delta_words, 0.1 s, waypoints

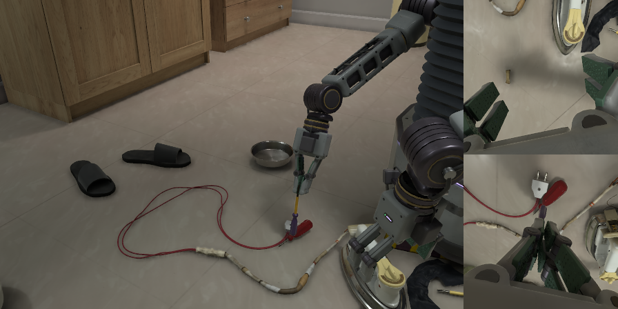R 165 609 912, -23 89 -38, 87 2 -48, 4. L 253 512 543, -7 98 16, 91 0 41, 112. Camera 756, -1 49 87, 100 2 0

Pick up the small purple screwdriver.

R right 10 away 6 tipaway 0 close 4 L left 1 down 1 away 1
